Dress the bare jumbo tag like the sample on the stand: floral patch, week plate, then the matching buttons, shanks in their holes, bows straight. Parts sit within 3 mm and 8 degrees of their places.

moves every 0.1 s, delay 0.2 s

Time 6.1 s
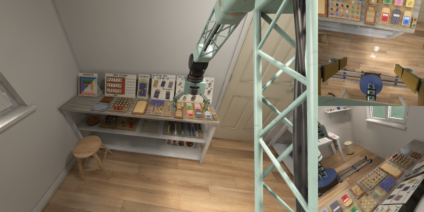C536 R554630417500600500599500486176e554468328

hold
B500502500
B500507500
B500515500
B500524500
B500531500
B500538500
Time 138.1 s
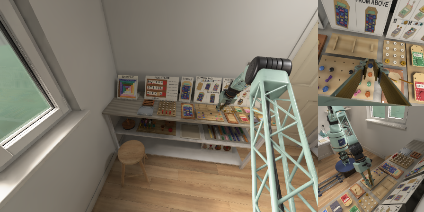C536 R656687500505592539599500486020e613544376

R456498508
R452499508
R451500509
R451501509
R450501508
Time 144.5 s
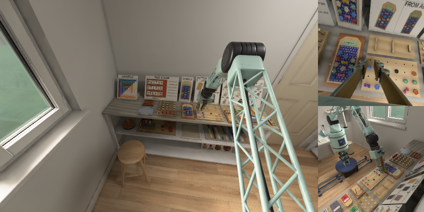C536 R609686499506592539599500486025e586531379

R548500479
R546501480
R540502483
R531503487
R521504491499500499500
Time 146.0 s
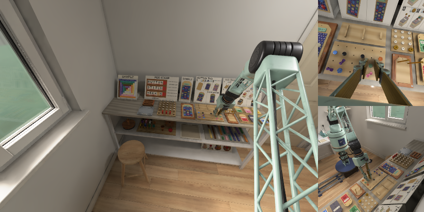C536 R645689483506592539599500486025e608530371

R500504500
hold
hold
R500500500500500500489
hold
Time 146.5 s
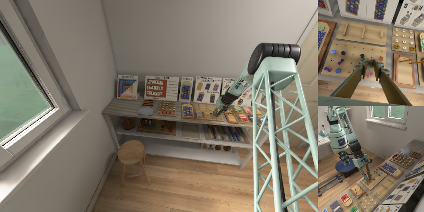C536 R644692483506592539599500486025e609531372

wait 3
R500500500500500500496
hold
hold
R500496500
R500493500
R499490500
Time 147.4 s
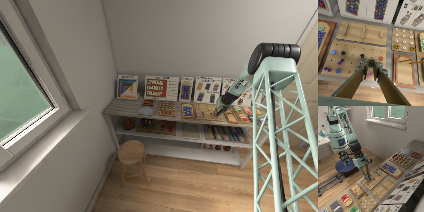C536 R644692483506592539599500486017e609531372

R498491501
R493491504
R487492507
R478495511
R469497516
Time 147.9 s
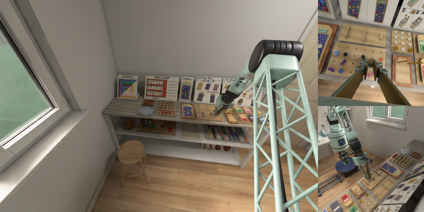C536 R643687484505592539599500486017e607529371

R462499520
R457500522
R456500522
R456500522
R456500522
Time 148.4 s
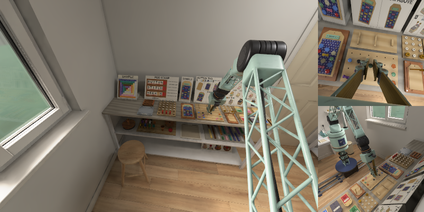C536 R626686493506592538599500486017e596530375

R456501523
R456500523
R457500522
R461500519
R468502516
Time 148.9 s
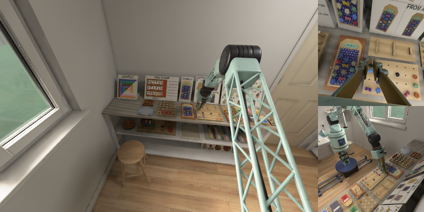C536 R603686505506592538599499486017e581535381

R477501512
R486501507
R493502503
R498503501
R500503500
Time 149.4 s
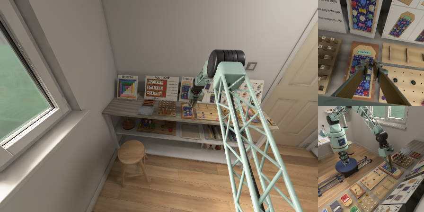C536 R588686512506592538599499486017e572539385

hold
hold
R500504500
R500507500
R500508501
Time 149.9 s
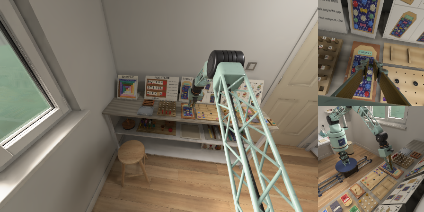C536 R587687513506592539599500486017e572540385

R500505500
R500503500
R500503500
R500503500
hold
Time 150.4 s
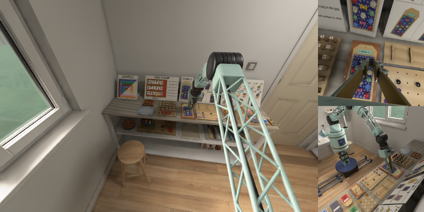C536 R587690513506592539599500486017e572542386

hold
hold
hold
hold
hold
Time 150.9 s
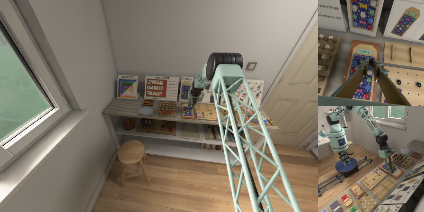C536 R587691513506592539599500486017e572543386

hold
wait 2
R500501500500500500510
R500501500500500500505
hold
hold
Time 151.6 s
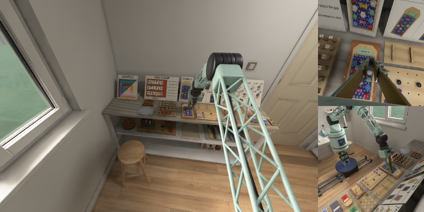C536 R587691513506592538599500486017e572543386

R500498500
R500495500
R500493500
R501492499
R504492498500499500511
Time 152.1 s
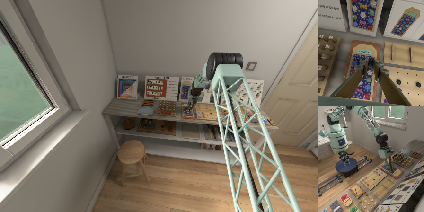C536 R587690513506592539599500486022e572542386

R508493495500496500500
R515495490500493500500
R524497483500489501500
R533498477500487501500
R539499474499486501500
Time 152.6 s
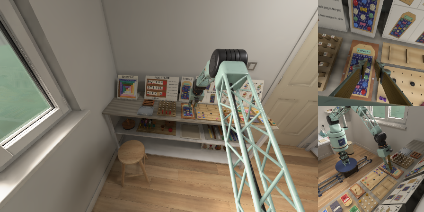C536 R591686510504592539600499491033e575538384

R542500472499486501500
R544500471499486501500
R544499470499486501500
R543500471499486501500
R542501471499486501500
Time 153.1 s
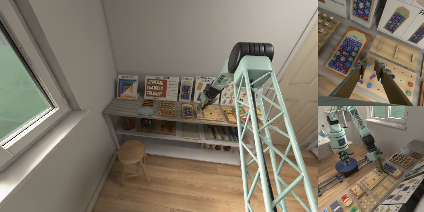C536 R611686496494592539599499516033e593531377

R542500471499487500500
R541501472499487500500
R536502475499486500500
R529504480499487501500
R518504487499490501500
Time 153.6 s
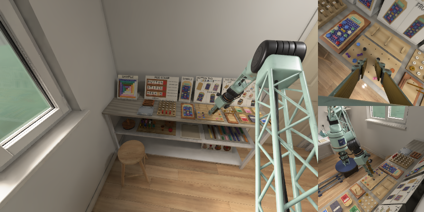C536 R633686481485592536592499540033e612529369

R511504492499494500500
hold
R501501499
hold
hold
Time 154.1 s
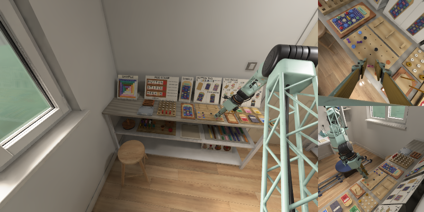C536 R642688474479592533584500554033e621532367

R500504500500499500500
R500507500
R500509501500499500500
R500506501
R500504500
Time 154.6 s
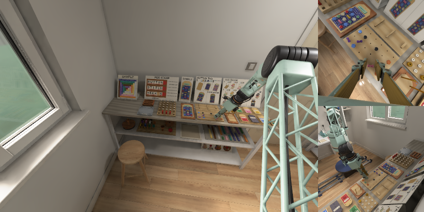C536 R642689474478592532584500555033e621534367

R500503500
hold
hold
R500500500500500500491
hold
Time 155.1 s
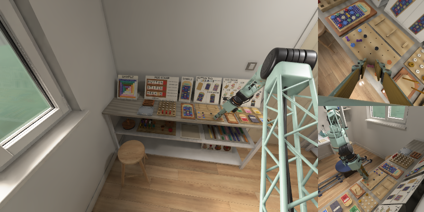C536 R643691475478592532583500555033e621535368

hold
hold
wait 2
R500496499500500500495
R500493500
R499490500
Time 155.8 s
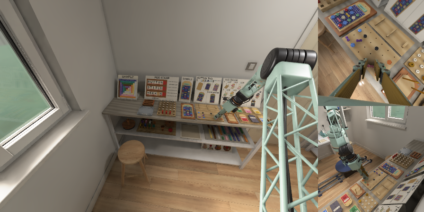C536 R643691475478592532583500555027e621535368

R497491502
R493491504500503500500
R489492508500506500500
R479495514500509499500
R470498520500511499500
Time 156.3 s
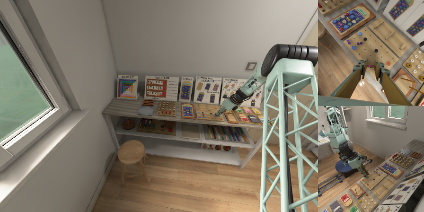C536 R641686476479592533585500553027e620532367

R463500525500512499500
R460500527500512499500
R459499528500512500500
R458500528501512500500
R459500528501512499500
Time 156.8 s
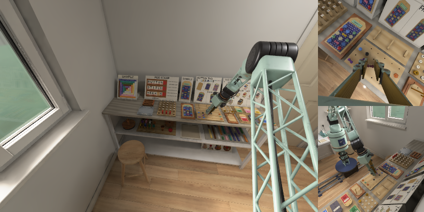C536 R625686486486592536593500536027e606530372

R458500529501512499500
R458499529501512500500
R458500528501512500500
R458500528501512499500
R459500528501513499500
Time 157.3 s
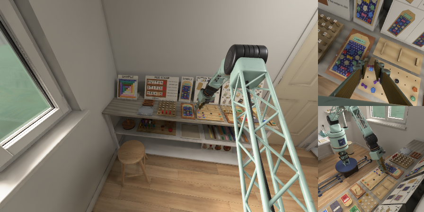C536 R601685503495593538599500512027e588534379

R463501525502513499500
R470501521502512500500
R479501514502509500500
R487502509501506500500
R494501504
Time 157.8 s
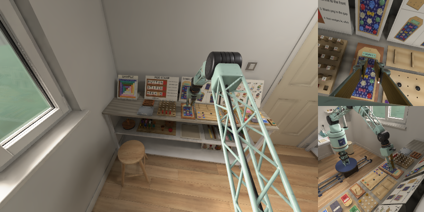C536 R582686516504593538599500490027e570541386

R498503501
hold
hold
hold
hold
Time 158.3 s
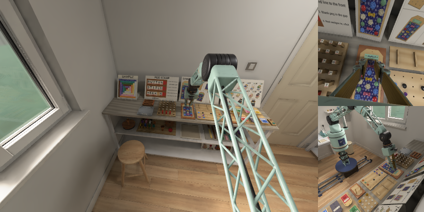C536 R580687517506592538599500486027e567544387

R500504501
R501507501
R501508501
R500506500
R500504500
R500504500
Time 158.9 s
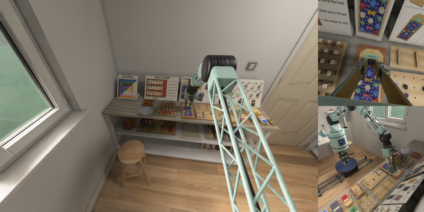C536 R580689518505592538599500486027e567546387

hold
R500502500
hold
hold
hold
